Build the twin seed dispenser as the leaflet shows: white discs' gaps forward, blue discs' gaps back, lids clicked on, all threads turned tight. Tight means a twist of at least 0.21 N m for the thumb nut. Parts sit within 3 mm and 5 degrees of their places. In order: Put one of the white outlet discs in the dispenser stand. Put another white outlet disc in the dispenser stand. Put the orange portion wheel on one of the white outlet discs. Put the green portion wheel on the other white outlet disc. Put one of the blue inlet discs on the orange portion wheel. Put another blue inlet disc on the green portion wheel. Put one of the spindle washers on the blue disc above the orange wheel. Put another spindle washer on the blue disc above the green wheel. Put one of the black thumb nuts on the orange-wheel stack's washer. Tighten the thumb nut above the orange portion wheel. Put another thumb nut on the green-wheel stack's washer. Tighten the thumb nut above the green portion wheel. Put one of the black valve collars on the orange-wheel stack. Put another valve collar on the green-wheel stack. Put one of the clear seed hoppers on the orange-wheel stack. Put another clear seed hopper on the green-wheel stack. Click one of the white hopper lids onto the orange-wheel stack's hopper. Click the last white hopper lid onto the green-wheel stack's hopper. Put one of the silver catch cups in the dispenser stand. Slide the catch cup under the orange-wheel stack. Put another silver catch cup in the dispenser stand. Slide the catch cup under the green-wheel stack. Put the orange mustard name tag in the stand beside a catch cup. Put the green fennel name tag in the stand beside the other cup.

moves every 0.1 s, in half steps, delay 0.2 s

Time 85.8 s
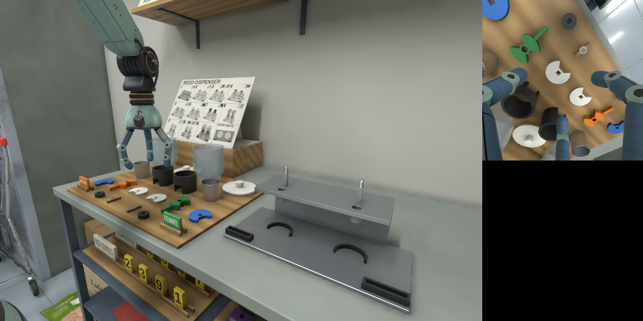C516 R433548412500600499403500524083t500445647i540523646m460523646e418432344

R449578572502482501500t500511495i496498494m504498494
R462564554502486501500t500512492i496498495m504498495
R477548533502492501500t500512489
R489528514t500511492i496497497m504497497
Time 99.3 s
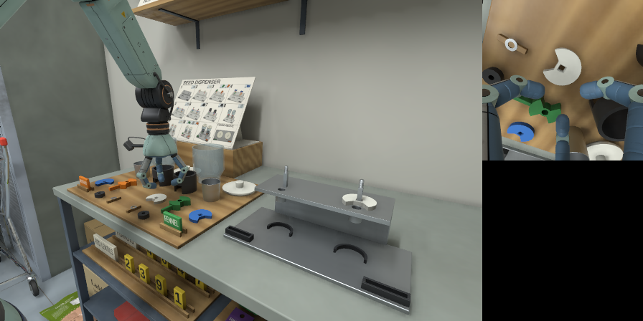C516 R440566415501600499557500582047t500468632i527516632m473515632e425441357

hold
hold
hold
R502516501
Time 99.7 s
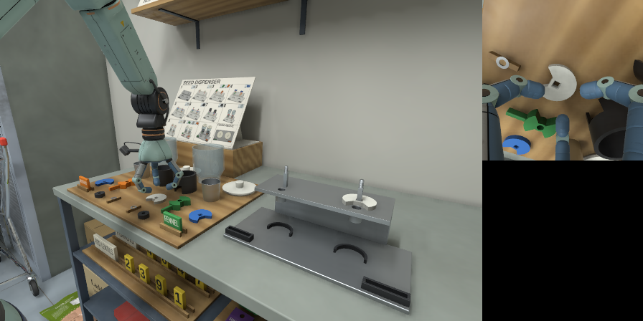C516 R437569417500600500557500582047t500468632i527516632m473515632e424443360

R502532501
R500540500
R500534500
R500520500
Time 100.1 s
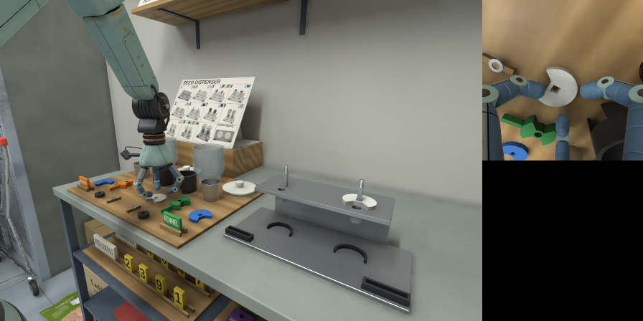C516 R438574417500600500557500582047t500468632i527516632m473515632e424445362

hold
hold
Rt500504500i496498500m504498500
hold
Ri496498500m504498500
